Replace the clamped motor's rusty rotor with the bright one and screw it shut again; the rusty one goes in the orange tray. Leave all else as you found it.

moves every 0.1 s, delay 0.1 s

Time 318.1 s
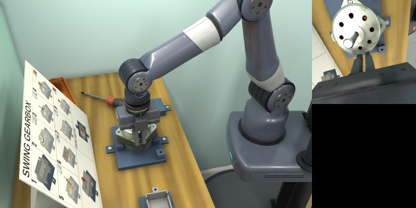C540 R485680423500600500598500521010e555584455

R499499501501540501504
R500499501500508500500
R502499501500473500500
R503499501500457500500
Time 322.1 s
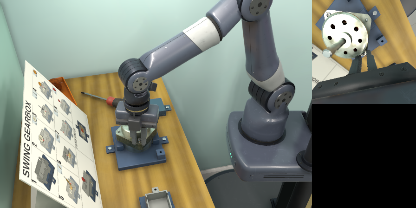C540 R485680423500600500600500491014e555584455

R503499501500454499500
R503499501500454500500
R503500502500459500493
R501500501500491500500
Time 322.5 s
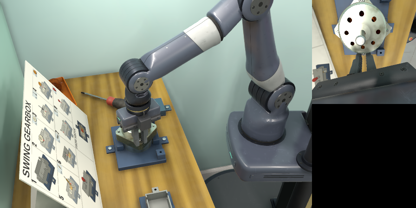C540 R486680423500600500584500555011e555584455

R499499500500527500500
R498499500500544500500
R498499501500546501497
R498499501500546501497
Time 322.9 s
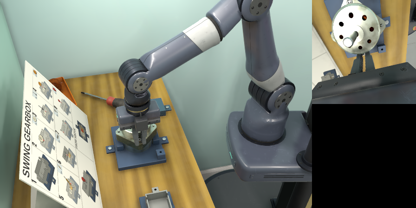C540 R485680423500600500598500521010e555584455

R499499501500541501504
R501499501500507500500
R502499501500473500500
R502500501500457500500
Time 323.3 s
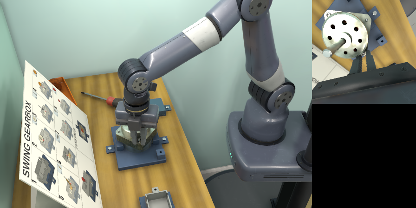C540 R485680423500600500600500491014e554585455

R503500501500453500500
R503499501500453499500
R502499502500460499493
R501499501499492500500
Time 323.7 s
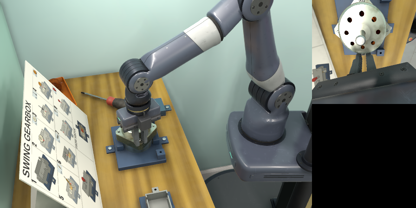C540 R486680423500600501583500555013e555584455

R499500500499527501500
R499500500500543500500
R498499500500547500497
R498499501500547501497
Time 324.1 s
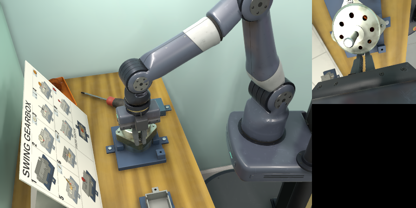C540 R485680423500600500598500521010e555584455

R499499501500543501497
R500499501500527500500
R501499501500509500497
R501499501500502500497
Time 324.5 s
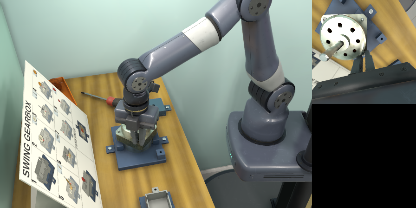C540 R485680423500600500596500471010e554585455

R501499501500500500497
R501499501500500500497
R501499501500500500497
R501499501500500500497
R501499501500499500497
hold
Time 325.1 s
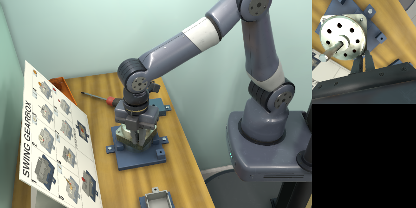C540 R485680423500600500596500471010e554585455

hold
R502499501500481500510
R503499501500462500504
R503499501500454500500
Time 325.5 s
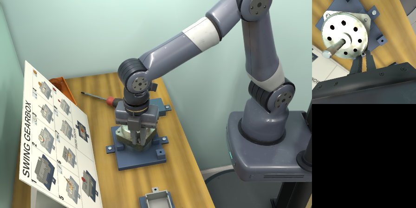C540 R485680423500600500600500491018e554584455

R502500501500454500500
R502500501500454500500
R502499501500460500493
R501499501500492500500
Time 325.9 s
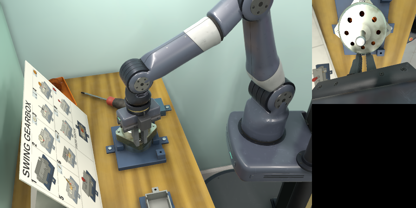C540 R486680423500600500583500556011e555584455

R499499500500527500500
R499499500500543500500
R498499500500546500497
R498499501500547500497
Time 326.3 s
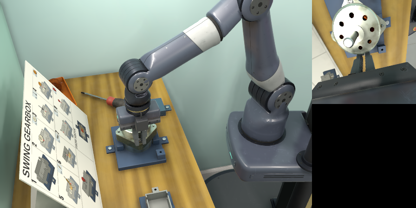C540 R485680423500600500598500521010e555584455

R499499501500541501504
R501499501500507501500
R502499501500473500500
R502499501500457499500
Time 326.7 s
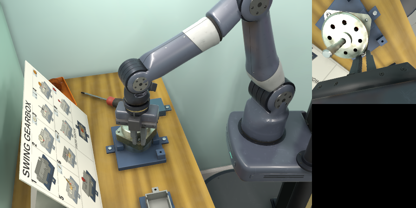C540 R485680423500600500600500491014e555584455

R503500501500454500500
R503500501500453500500
R502499502500460500493
R500499501500492500500
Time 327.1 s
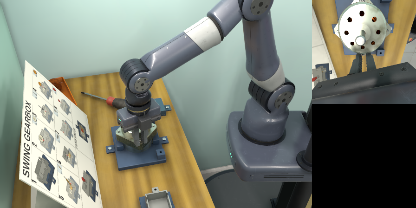C540 R486680423500600500583500555014e555584455

R500499500500527500500
R499499500500544500500
R498499500500547500500
R498499501500547501497
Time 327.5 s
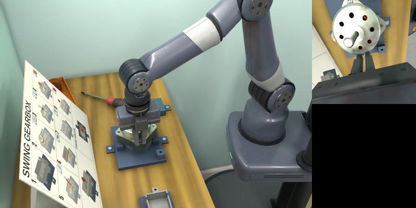C540 R485680423500600500598500521010e555584455

R499499501500540501504
R501499501500508500500
R502500501500473500500
R503500501500457500500
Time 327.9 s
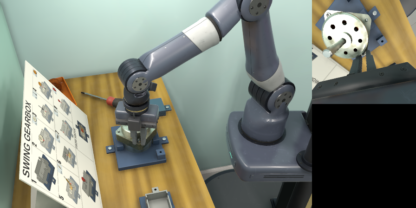C540 R485680423500600500600500490014e554585455

R503499501500453500500
R502499501500453500500
R502499502500459499493
R501499501500492500500
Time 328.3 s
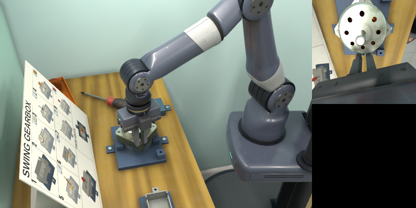C540 R486680423500600501583500556013e555584455

R499499500500527500500
R498499500500543500500
R498499500500547501497
R498499501500547501497
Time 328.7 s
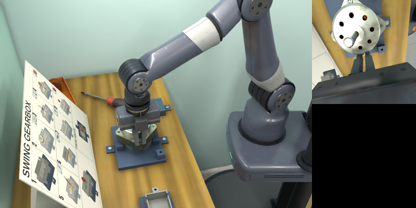C540 R485680423500600500598500521010e555584455

R499499501500540501504
R501499501500508500500
R502499501500473500500
R503500501499456500500
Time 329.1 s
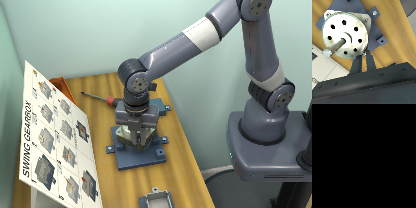C540 R485680423500600500600500490014e554585455

R503500501499453500500
R502499502500453500500
R502499501500460500493
R501499501500491500500
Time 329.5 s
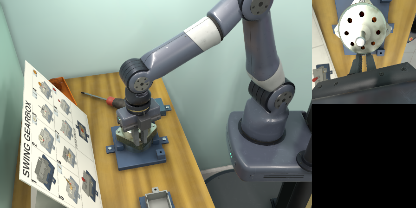C540 R486680423500600500583500556012e555584455

R499499500500528500500
R499499500500544500500
R499499500500547500497
R499499500500546500497
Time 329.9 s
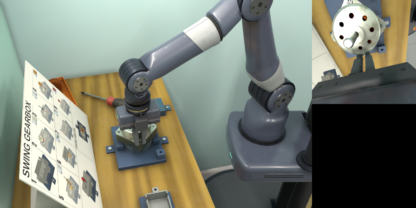C540 R485680423500600500598500521010e555584455

R499499501500540501504
R500499501500508500500
R502499500500473500500
R503500501500457500500
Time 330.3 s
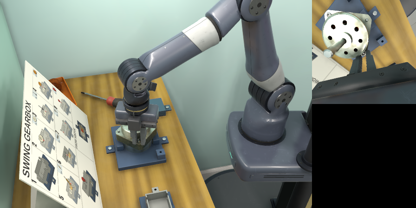C540 R485680423500600500600500490014e554585455

R503500501500453500500
R503499502500453500500
R502499502500460500493
R501499501500492500500
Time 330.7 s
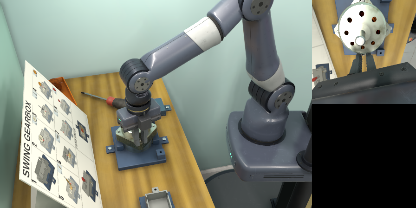C540 R486680423500600500583500555014e555584455

R499500500500527500500
R499499500500543500500
R498499500500546500500
R499499501500546500497
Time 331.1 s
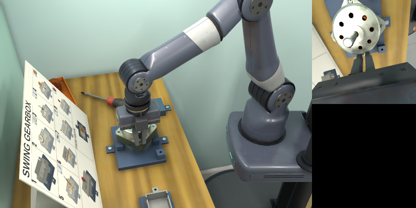C540 R485680423500600500598500521010e555584455

R499499501500540501504
R501499501500508500500
R502500501500472500500
R502500501500456500500
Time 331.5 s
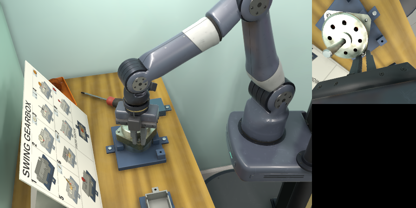C540 R485680423500600500600500491014e554585455

R503499501500454500500
R503499501499454500500
R502499501499461499493
R500499501500493500500
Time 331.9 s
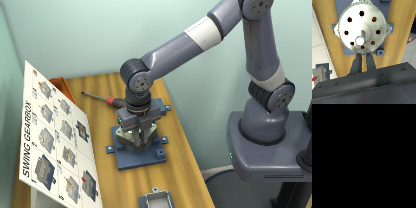C540 R486680423500600500583500556014e555584455

R499500500500527500500
R498500500500543500500
R498500500500547501500
R498500501501546501497
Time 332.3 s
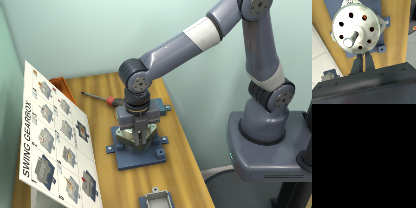C540 R485680423500600500598500521010e555584455

R499500501500543500497
R500500501500527500497
R501500501500509500497
R501500501500501500497
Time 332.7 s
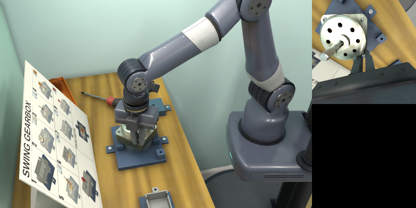C540 R485680423500600500596500472010e554585455

R501500501500500500497
R501500501500500500497
R501500501500500500497
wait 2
R502500501500481500510
R503500501500461500504
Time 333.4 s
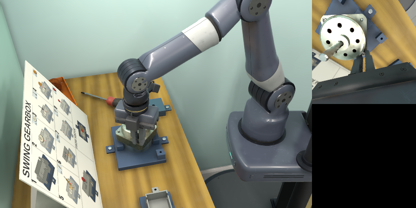C540 R485680423500600500597500474010e554585455

R503500501500453500500
R503499501500454500500
R502499501500454499500
R502499502499460499493
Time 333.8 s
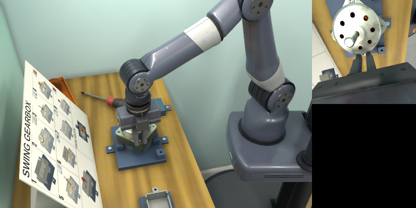C540 R486680423500600501591500541014e555584455

R500499501499492500500
R499499500500527501500
R498499500500544501500
R498499501500546500497
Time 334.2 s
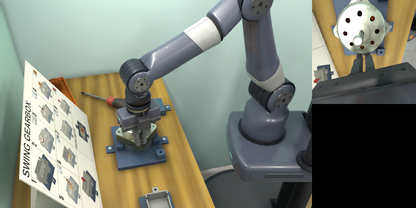C540 R486680423500600500593500537010e555584455

R498499501500546500497
R499499501500540501504
R501499501500508501500
R502499501500473500500
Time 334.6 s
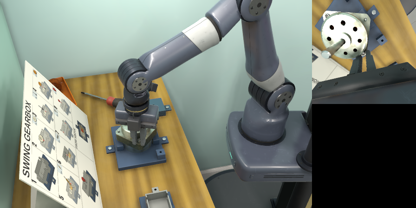C540 R485680423500600500598500480014e554585455

R502499501500457500500
R503500501500453500500
R503500501500454499500
R502499502500460499493
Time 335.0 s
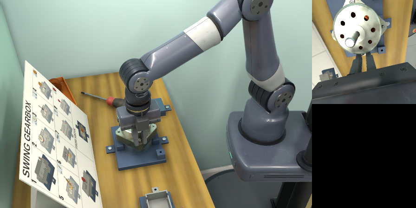C540 R486680423500600500591500541014e555584455

R500499501500492500500
R500499500500527501500
R499499500500544501500
R498499500500546500500
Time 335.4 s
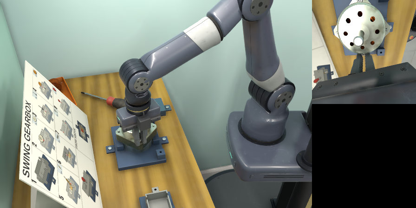C540 R486680423500600500593500538010e555584455

R499499501500547500497
R499499501500540501504
R501499501500507500500
R502499501500473500500
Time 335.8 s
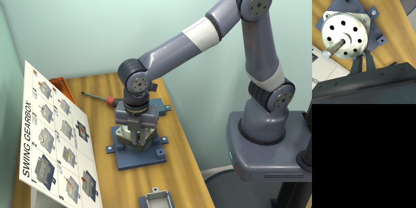C540 R485680423500600500598500480014e554585455

R502500501500457500500
R503500501500453500500
R503499501500454500500
R502499502500460500493
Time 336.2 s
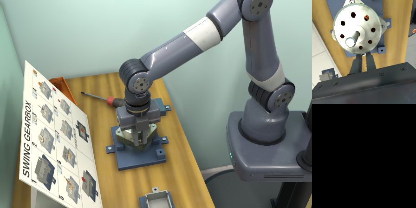C540 R486680423500600500591500541014e555584455

R501499501500492500500
R499499500500527500500
R499499500500544500500
R498499500500546500500
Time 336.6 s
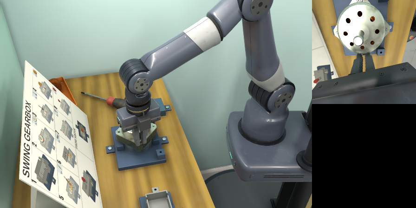C540 R486680423500600501593500538010e555584455

R499499501500546501497
R499499501500541501504
R501499501500508500500
R502499501500473500500
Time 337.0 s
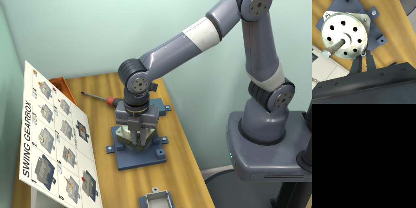C540 R485680423500600500598500480014e554585455

R503500501500456500500
R503500501500454500500
R502499501499453499500
R502499501499460499493
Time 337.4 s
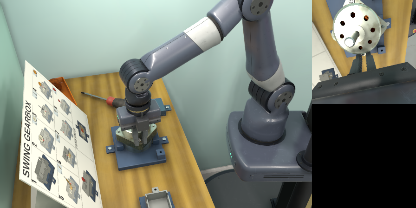C540 R486680423500600500591500541014e555584455

R500499501500492500500
R499499500500527501500
R498499500500544501500
R498499500500547500497
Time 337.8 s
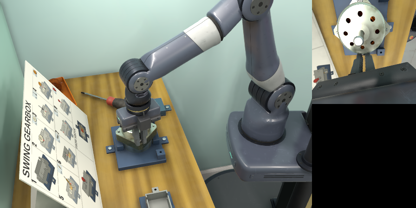C540 R486680423500600500592500539010e555584455

R498499501500547500497
R499499501500539501504
R501499501500507501500
R502499501500473500500
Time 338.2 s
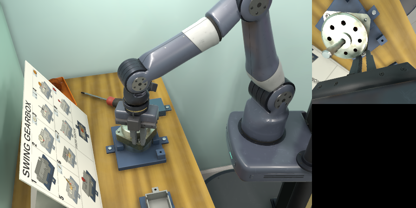C540 R485680423500600500598500480014e554585455

R503500501500457500500
R503500501500454500500
R503499501500453499500
R502499502500459499493
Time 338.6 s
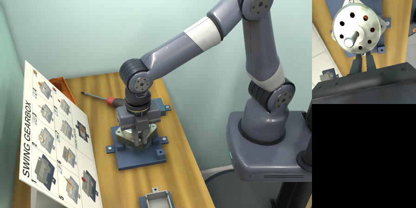C540 R486680423500600500591500541014e555584455

R500500501500493500500
R499500500500527501500
R498500500500543501500
R498499500500546500497
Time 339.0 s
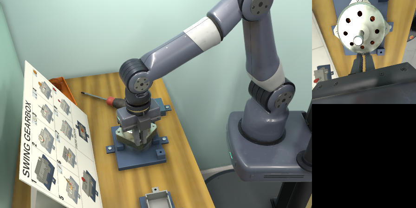C540 R486680423500600500592500538010e555584455

R498499501500547500497
R499499501500540501504
R501499501500508501500
R502500501500473500500
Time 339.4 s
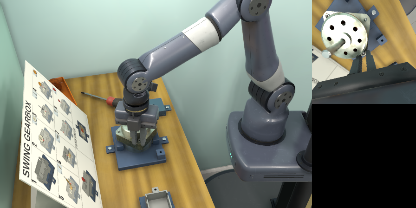C540 R485680423500600500598500480014e554585455

R502500501500457500500
R503500501500453500500
R503499501500452500500
R502499502500459499493
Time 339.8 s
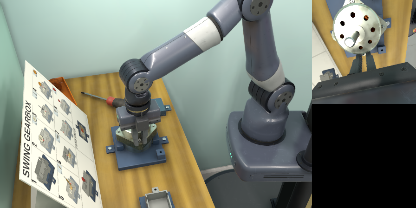C540 R486680423500600500591500541014e555584455

R501499501500492500500
R499499500500527500500
R499499500500543500500
R498499500500546501500
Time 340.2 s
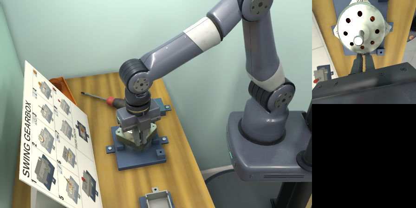C540 R486680423500600501592500538010e555584455

R498499501500547501497
R499499501500543501497
R500499501500528500497
R501499501500509500500
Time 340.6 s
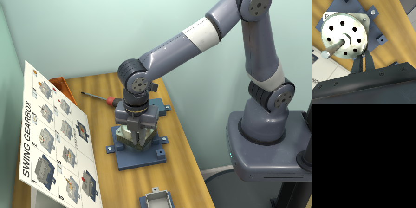C540 R485680423500600500597500474010e554585455

R501499501500501500497
hold
R501499501500500500497
R501499501500500500497
R501499501500500500497
R501499501500500500497
R501499501500500500497
R501499501500497500510
R502499501500481500504
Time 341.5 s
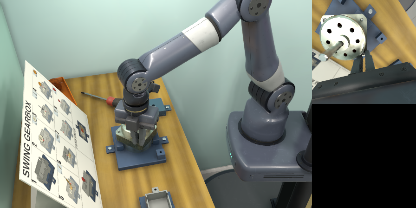C540 R485680423500600500596500472010e554585455

R503499501500463500500
R503499501500454500500
R503499501500453499500
R503499502500454499500
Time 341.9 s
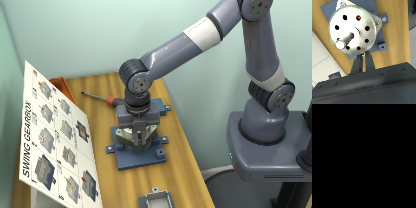C540 R486680423500600500597500525014e555584455

R502499502499460500493
R501499501499493500500
R499499500500527500500
R499499500500544500500
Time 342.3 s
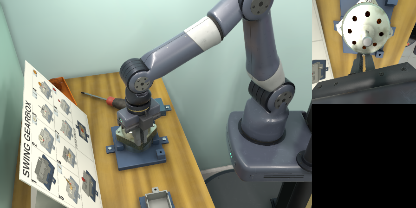C540 R486680423500600500585500553010e555584455

R498499500500547500496
R499499501500547500500
R499499501501540501510
R501499501501508500504
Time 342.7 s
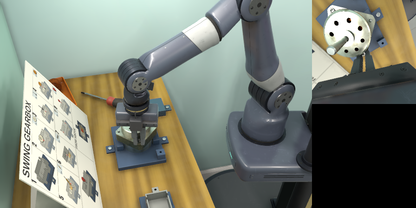C540 R485680423500600500599500487010e554585455

R502499501500472500500
R502500501499456500500
R503500501499453500500
R503499502500454500500
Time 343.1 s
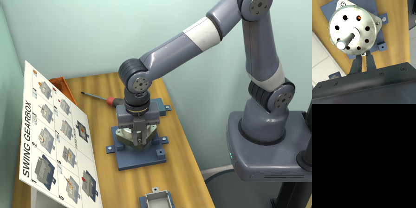C540 R485680423500600500597500525014e555584455

R502499502500460500493
R501499500500492500500
R500499500500527500500
R499499500500544500500
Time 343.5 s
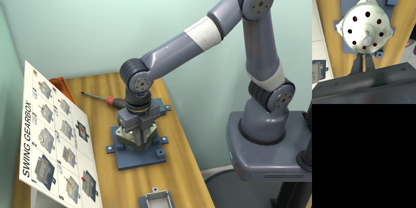C540 R486680423500600500584500554010e555584455

R499499500500548500497
R499499500500547500497
R499499501500539500504
R501499501500507500500
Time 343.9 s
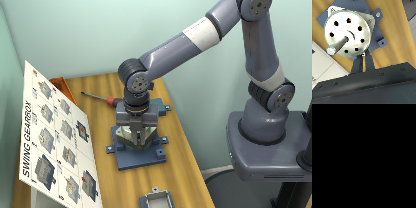C540 R485680423500600500599500488010e554585455

R502499500500474500500
R502500500500457500500
R503500501500453500500
R503500502500454500500
